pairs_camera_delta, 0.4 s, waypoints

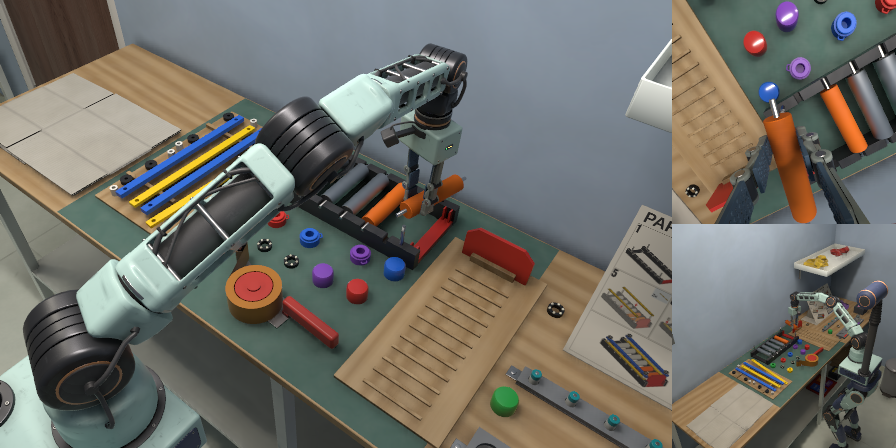R 162 -51 1133, -2 71 70, -61 -57 56, 34. Base. Camera 924, 2 -71 -70

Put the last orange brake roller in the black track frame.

position x=-18 y=-5 z=+43 rotation rx=+0.2 ry=-8.9 rz=-9.3 grip=-9
